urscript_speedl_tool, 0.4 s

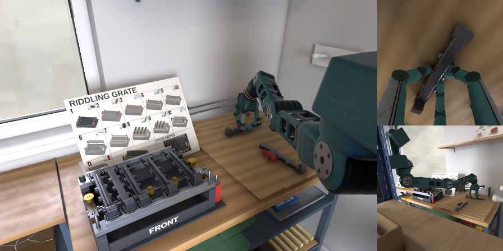R 241 537 995, 1 100 0, 56 0 -83, 26, tips 0 -30 153, 15 8 150, -15 9 150. Base. Camera 562, -1 46 89, 100 1 0

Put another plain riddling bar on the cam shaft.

speedl(in_tool([0.001, 0.000, -0.054, 0.00, 0.00, 0.00]), a=5)
rq_move(235)
set_thumb([0.000, 0.007, -0.005])
set_index([-0.004, -0.010, -0.006])
set_middle([0.005, -0.008, -0.006])
set_base([0.000, 0.000, 0.000])
